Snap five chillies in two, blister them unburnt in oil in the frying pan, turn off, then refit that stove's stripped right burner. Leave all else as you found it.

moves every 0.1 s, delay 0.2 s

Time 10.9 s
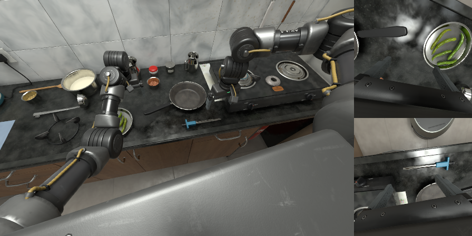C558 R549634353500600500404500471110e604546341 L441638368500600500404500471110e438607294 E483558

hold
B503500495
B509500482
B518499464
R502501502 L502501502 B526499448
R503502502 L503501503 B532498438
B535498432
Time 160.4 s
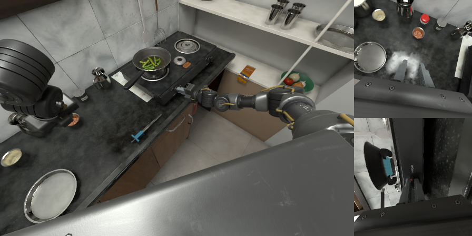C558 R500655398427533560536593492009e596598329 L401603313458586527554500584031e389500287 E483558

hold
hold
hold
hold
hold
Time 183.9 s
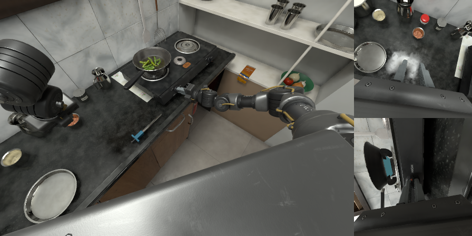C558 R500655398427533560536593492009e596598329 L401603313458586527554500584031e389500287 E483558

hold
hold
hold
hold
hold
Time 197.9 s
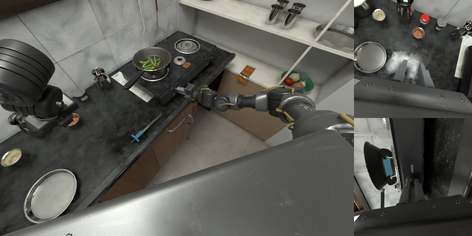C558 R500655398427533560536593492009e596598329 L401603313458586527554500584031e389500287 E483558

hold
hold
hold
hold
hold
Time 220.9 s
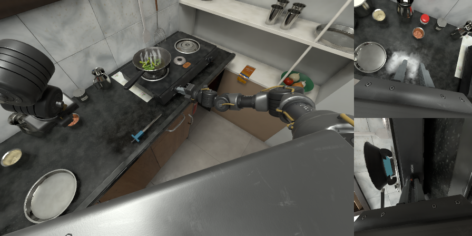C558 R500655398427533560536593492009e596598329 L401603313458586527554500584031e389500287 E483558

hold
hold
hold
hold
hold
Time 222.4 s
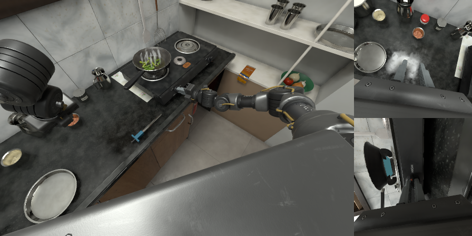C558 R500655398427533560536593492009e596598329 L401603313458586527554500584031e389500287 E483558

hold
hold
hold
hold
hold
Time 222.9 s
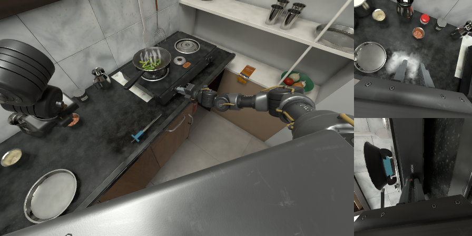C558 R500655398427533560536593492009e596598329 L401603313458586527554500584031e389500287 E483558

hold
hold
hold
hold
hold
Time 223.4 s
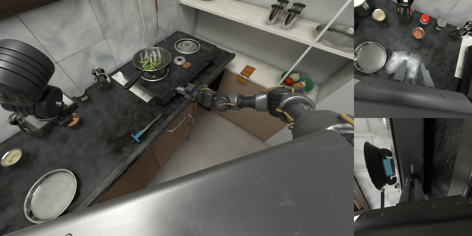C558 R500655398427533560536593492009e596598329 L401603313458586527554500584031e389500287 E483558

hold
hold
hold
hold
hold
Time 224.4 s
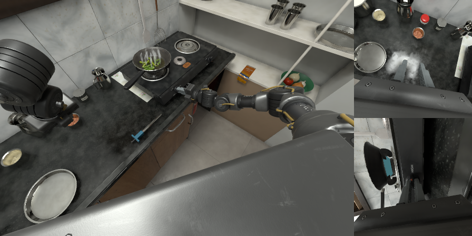C558 R500655398427533560536593492009e596598329 L401603313458586527554500584031e389500287 E483558

hold
hold
hold
hold
hold
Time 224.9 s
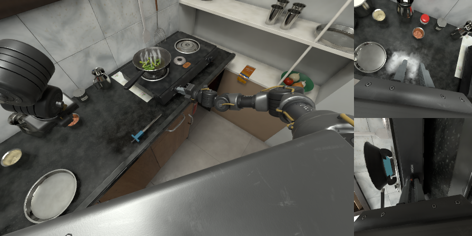C558 R500655398427533560536593492009e596598329 L401603313458586527554500584031e389500287 E483558

hold
hold
hold
hold
hold
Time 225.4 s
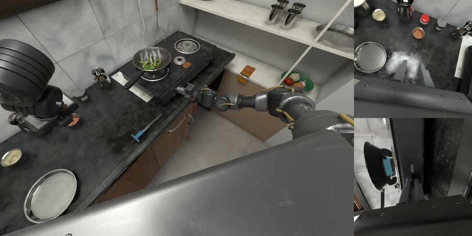C558 R500655398427533560536593492009e596598329 L401603313458586527554500584031e389500287 E483558

hold
hold
hold
hold
hold
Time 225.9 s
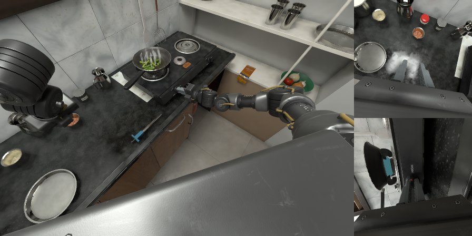C558 R500655398427533560536593492009e596598329 L401603313458586527554500584031e389500287 E483558

hold
hold
hold
hold
hold
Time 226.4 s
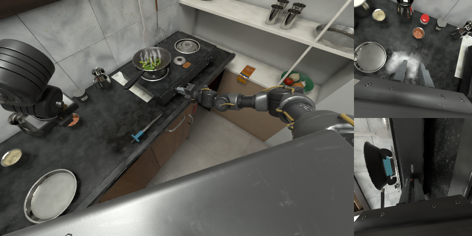C558 R500655398427533560536593492009e596598329 L401603313458586527554500584031e389500287 E483558

hold
hold
hold
hold
hold
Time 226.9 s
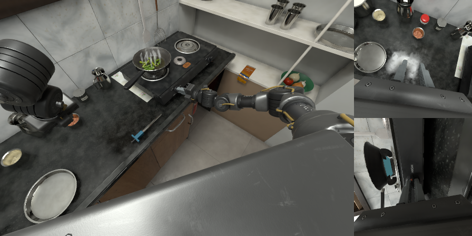C558 R500655398427533560536593492009e596598329 L401603313458586527554500584031e389500287 E483558

hold
hold
hold
hold
hold
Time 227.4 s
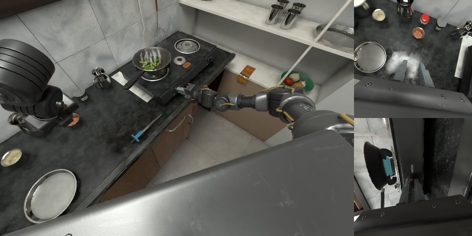C558 R500655398427533560536593492009e596598329 L401603313458586527554500584031e389500287 E483558

hold
hold
hold
hold
hold
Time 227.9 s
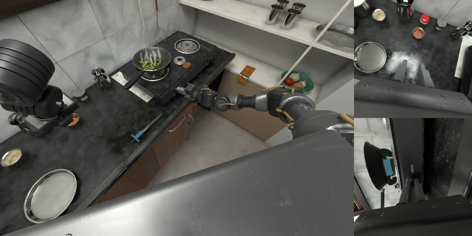C558 R500655398427533560536593492009e596598329 L401603313458586527554500584031e389500287 E483558

hold
hold
hold
hold
hold
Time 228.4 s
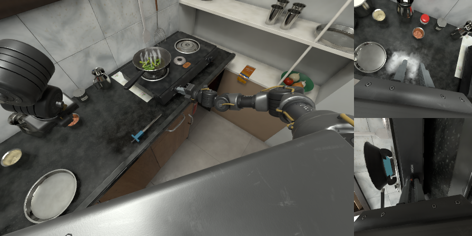C558 R500655398427533560536593492009e596598329 L401603313458586527554500584031e389500287 E483558

hold
hold
hold
hold
hold
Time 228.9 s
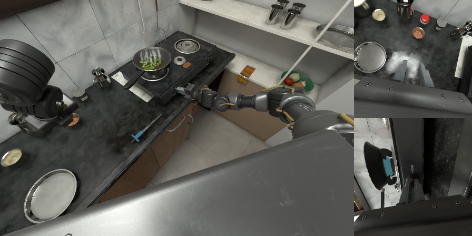C558 R500655398427533560536593492009e596598329 L401603313458586527554500584031e389500287 E483558

hold
hold
hold
hold
hold
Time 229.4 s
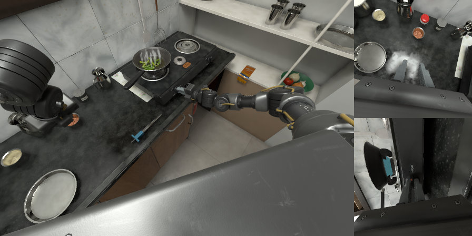C558 R500655398427533560536593492009e596598329 L401603313458586527554500584031e389500287 E483558

hold
hold
hold
hold
hold
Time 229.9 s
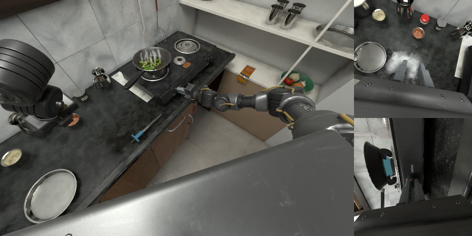C558 R500655398427533560536593492009e596598329 L401603313458586527554500584031e389500287 E483558

hold
hold
hold
hold
hold
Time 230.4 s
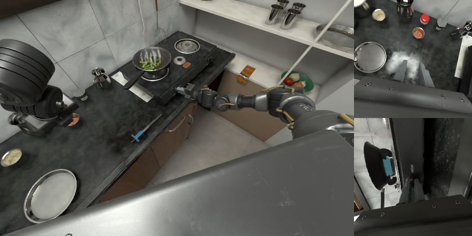C558 R500655398427533560536593492009e596598329 L401603313458586527554500584031e389500287 E483558

hold
hold
hold
hold
hold
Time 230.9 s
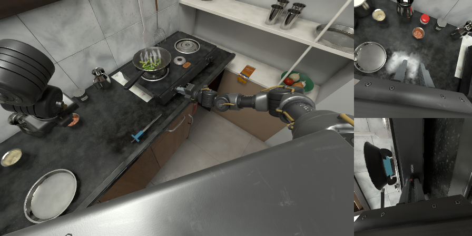C558 R500655398427533560536593492009e596598329 L401603313458586527554500584031e389500287 E483558

hold
hold
hold
hold
hold
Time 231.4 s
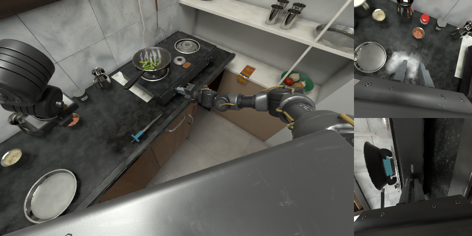C558 R500655398427533560536593492009e596598329 L401603313458586527554500584031e389500287 E483558

hold
hold
hold
hold
hold
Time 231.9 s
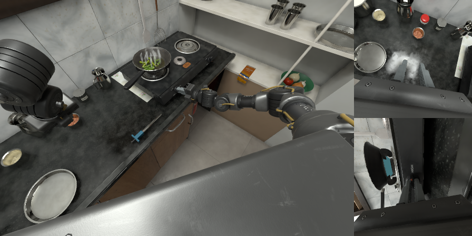C558 R500655398427533560536593492009e596598329 L401603313458586527554500584031e389500287 E483558

hold
hold
hold
hold
hold
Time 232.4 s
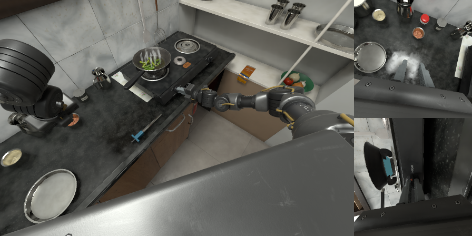C558 R500655398427533560536593492009e596598329 L401603313458586527554500584031e389500287 E483558

hold
hold
hold
hold
hold
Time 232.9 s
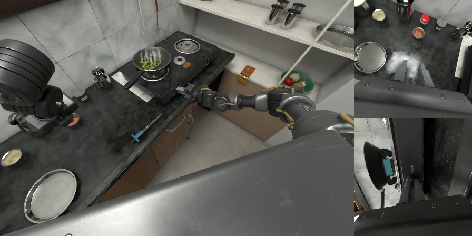C558 R500655398427533560536593492009e596598329 L401603313458586527554500584031e389500287 E483558

hold
hold
hold
hold
hold
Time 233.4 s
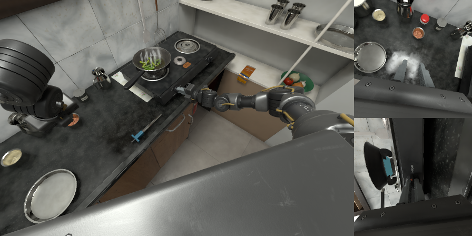C558 R500655398427533560536593492009e596598329 L401603313458586527554500584031e389500287 E483558

hold
hold
hold
hold
hold
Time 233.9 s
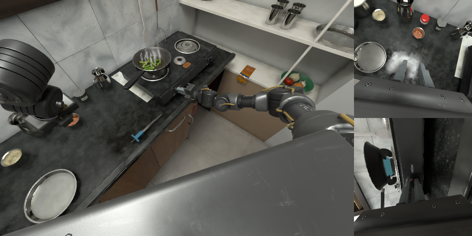C558 R500655398427533560536593492009e596598329 L401603313458586527554500584031e389500287 E483558

hold
hold
hold
hold
hold
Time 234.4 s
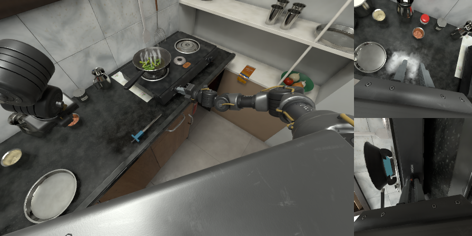C558 R500655398427533560536593492009e596598329 L401603313458586527554500584031e389500287 E483558

hold
hold
hold
hold
hold
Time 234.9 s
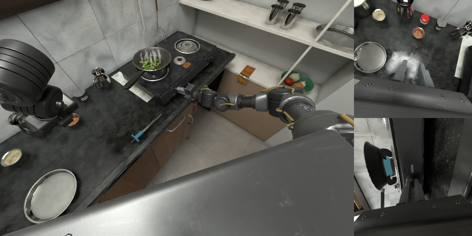C558 R500655398427533560536593492009e596598329 L401603313458586527554500584031e389500287 E483558

hold
hold
hold
hold
hold
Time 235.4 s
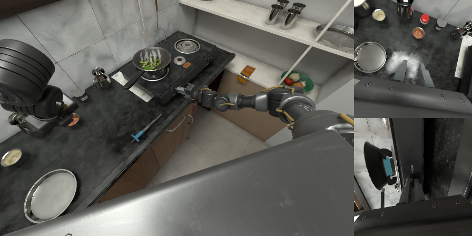C558 R500655398427533560536593492009e596598329 L401603313458586527554500584031e389500287 E483558

hold
hold
hold
hold
hold
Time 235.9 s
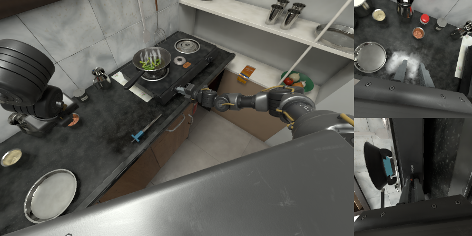C558 R500655398427533560536593492009e596598329 L401603313458586527554500584031e389500287 E483558

hold
hold
hold
hold
hold
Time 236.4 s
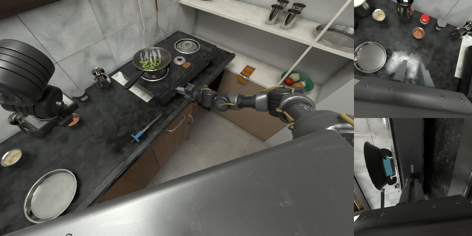C558 R500655398427533560536593492009e596598329 L401603313458586527554500584031e389500287 E483558

hold
hold
hold
hold
hold
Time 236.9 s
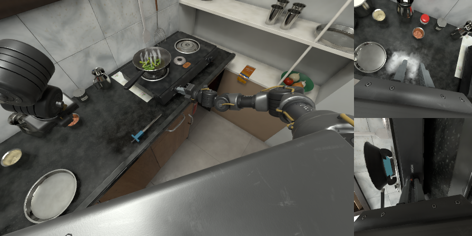C558 R500655398427533560536593492009e596598329 L401603313458586527554500584031e389500287 E483558

hold
hold
hold
hold
hold
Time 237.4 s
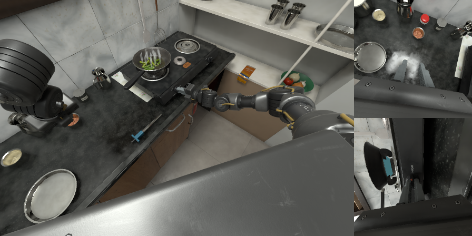C558 R500655398427533560536593492009e596598329 L401603313458586527554500584031e389500287 E483558

hold
hold
hold
hold
hold
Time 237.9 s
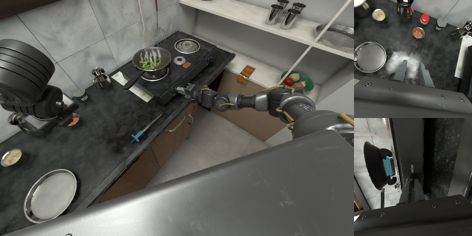C558 R500655398427533560536593492009e596598329 L401603313458586527554500584031e389500287 E483558

hold
hold
hold
hold
hold
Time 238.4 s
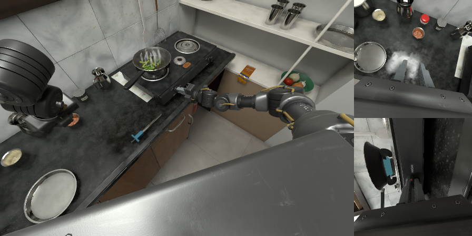C558 R500655398427533560536593492009e596598329 L401603313458586527554500584031e389500287 E483558

hold
hold
hold
hold
hold
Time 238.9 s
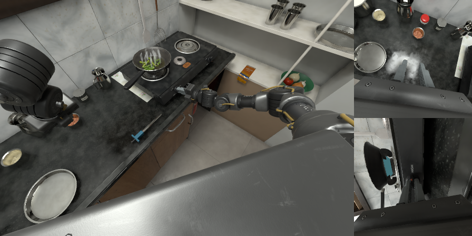C558 R500655398427533560536593492009e596598329 L401603313458586527554500584031e389500287 E483558

hold
hold
hold
hold
hold
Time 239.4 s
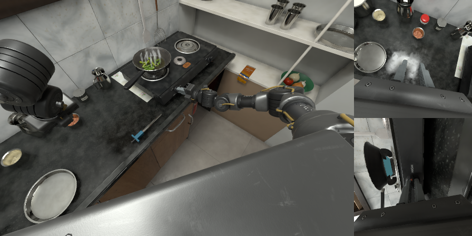C558 R500655398427533560536593492009e596598329 L401603313458586527554500584031e389500287 E483558

hold
hold
hold
hold
hold
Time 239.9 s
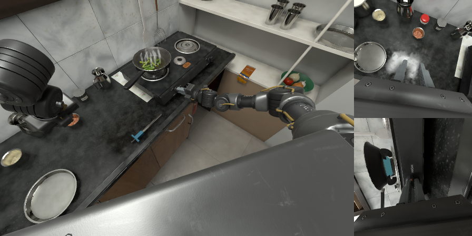C558 R500655398427533560536593492009e596598329 L401603313458586527554500584031e389500287 E483558

hold
hold
hold
hold
hold
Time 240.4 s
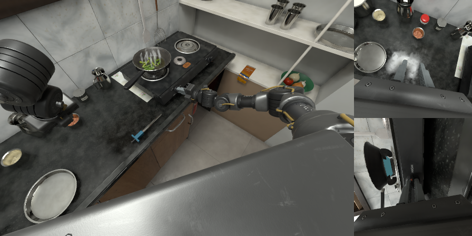C558 R500655398427533560536593492009e596598329 L401603313458586527554500584031e389500287 E483558

hold
hold
hold
hold
hold
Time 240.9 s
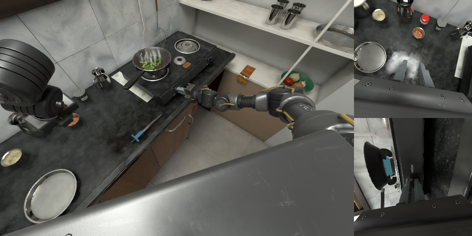C558 R500655398427533560536593492009e596598329 L401603313458586527554500584031e389500287 E483558

hold
hold
hold
hold
hold
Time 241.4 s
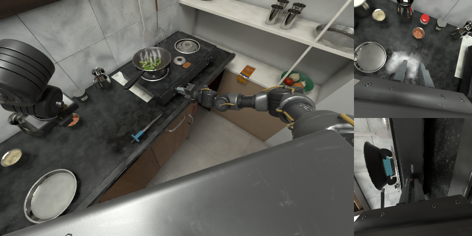C558 R500655398427533560536593492009e596598329 L401603313458586527554500584031e389500287 E483558

hold
hold
hold
hold
hold
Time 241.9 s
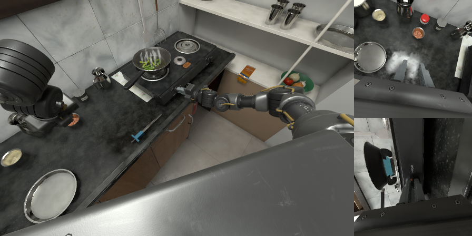C558 R500655398427533560536593492009e596598329 L401603313458586527554500584031e389500287 E483558

hold
hold
hold
hold
hold
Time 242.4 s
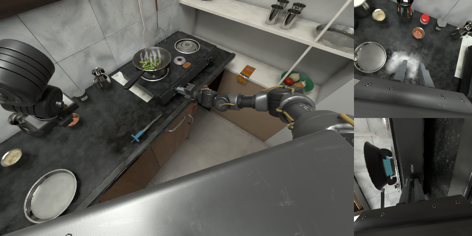C558 R500655398427533560536593492009e596598329 L401603313458586527554500584031e389500287 E483558

hold
hold
hold
hold
hold
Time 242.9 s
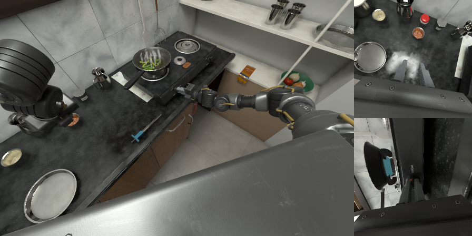C558 R500655398427533560536593492009e596598329 L401603313458586527554500584031e389500287 E483558

hold
hold
hold
hold
hold
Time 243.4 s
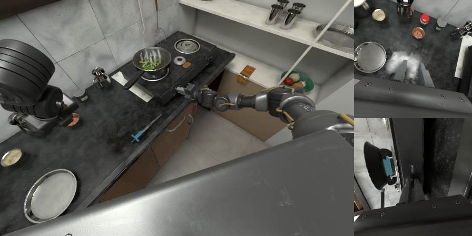C558 R500655398427533560536593492009e596598329 L401603313458586527554500584031e389500287 E483558

hold
hold
hold
hold
hold
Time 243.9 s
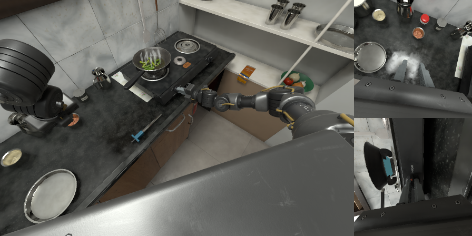C558 R500655398427533560536593492009e596598329 L401603313458586527554500584031e389500287 E483558

hold
hold
hold
hold
hold
